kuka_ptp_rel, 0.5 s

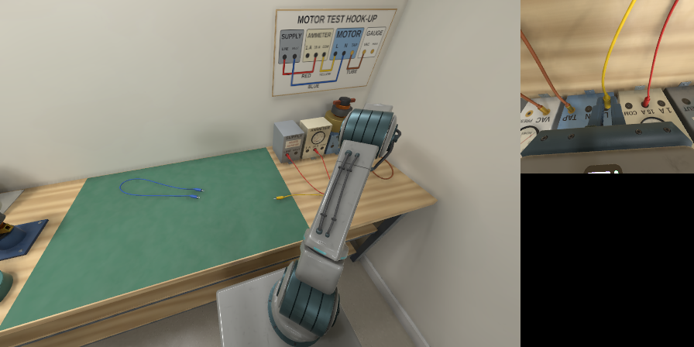R joints 43 41 -12 75 40 51 -73, 559 -470 95, 49 0 -87, 1 100 0, 12. Torso joints 413. Base. Camera 2 126 609, 69 -21 -70, -29 -96 0

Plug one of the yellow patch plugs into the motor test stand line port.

PTP_REL {A1 -0.76, A2 4.95, A3 0.61, A4 -4.69, A5 0.12, A6 -1.06, A7 1.53}
GRIP(0.0)
